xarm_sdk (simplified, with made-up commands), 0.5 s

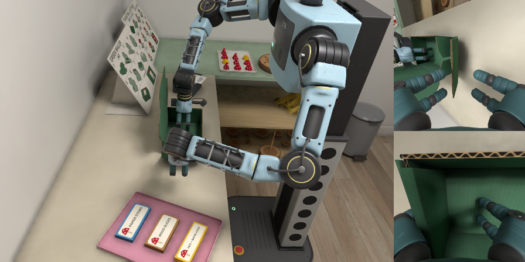R 413 -138 775, 0 -7 -100, 1 100 -7, 65, tips 19 -41 125, 19 40 126, -19 39 126, -19 -41 126. L 419 179 869, -1 -65 -76, 1 76 -65, 41, tips 19 29 113, 19 -28 113, -19 -29 113, -19 29 113. Base. Camera 403 960 1558, -3 -80 -60, -100 1 5
right.set_servo_cartesian([413.1, -137.7, 774.7, -176.3, 0.2, 179.3])
right.set_gripper_position(491)
right.move_thumb(18.5, -40.8, 125.4)
right.move_index(18.6, 40.0, 125.6)
right.move_middle(-18.6, 38.9, 125.7)
right.move_ring(-18.6, -40.6, 125.7)
left.set_servo_cartesian([418.7, 178.7, 868.8, -139.8, 0.2, 179.2])
left.set_gripper_position(313)
left.move_thumb(18.5, 29.0, 113.1)
left.move_index(18.6, -28.4, 113.0)
left.move_middle(-18.6, -28.6, 112.8)
left.move_ring(-18.6, 28.6, 112.8)
base.move(0.0, 0.0, 0.0)

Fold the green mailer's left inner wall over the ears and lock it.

right.set_servo_cartesian([412.0, -138.5, 768.6, -175.2, 0.1, 179.3])
right.set_gripper_position(489)
right.move_thumb(18.5, -39.5, 125.3)
right.move_index(18.6, 41.0, 126.6)
right.move_middle(-18.6, 41.6, 126.1)
right.move_ring(-18.6, -37.6, 125.7)
left.set_servo_cartesian([417.8, 177.1, 807.3, -134.1, 0.1, 179.6])
left.set_gripper_position(294)
left.move_thumb(18.5, 27.5, 112.1)
left.move_index(18.6, -26.4, 112.0)
left.move_middle(-18.6, -26.6, 111.8)
left.move_ring(-18.6, 26.6, 111.7)
base.move(0.0, 0.1, 0.0)
